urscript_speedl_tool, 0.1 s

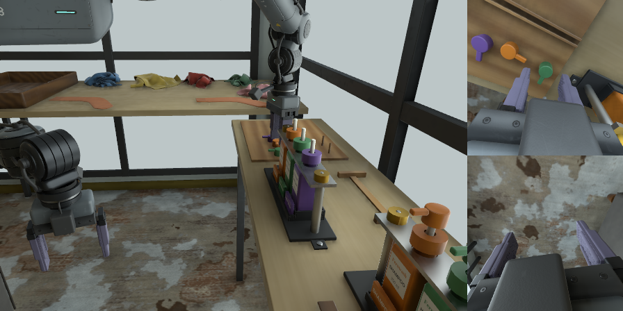R -297 413 471, 0 100 0, -93 0 -37, 94. L 131 303 822, 0 100 0, 32 0 -95, 46. Base. Camera 1163, 0 40 92, 100 -1 0

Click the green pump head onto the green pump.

speedl(in_tool([0.000, 0.000, 0.000, 0.00, 0.00, 0.00]), a=5) # right
rq_move(0) # right
speedl(in_tool([0.001, -0.001, 0.094, 0.00, 0.00, 0.00]), a=5) # left
rq_move(155) # left
set_base([0.000, 0.000, 0.00])
